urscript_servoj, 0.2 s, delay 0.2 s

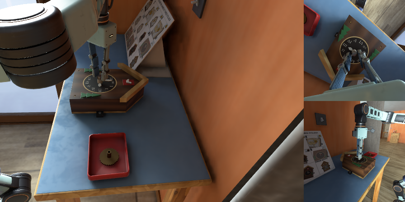R joints 20 81 90 94 -81 89 33, 501 242 111, 0 0 -100, -67 74 0, 27. Torso joints 358. Camera 426 -377 540, 32 68 -66, 94 -32 13
servoj([0.3410, 1.4096, 1.5681, 1.6468, -1.4093, 1.5575, 0.5733])
rq_move(205)
set_torso([0.358])

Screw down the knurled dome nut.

servoj([0.3410, 1.4433, 1.5998, 1.6478, -1.4410, 1.5916, -0.3142])
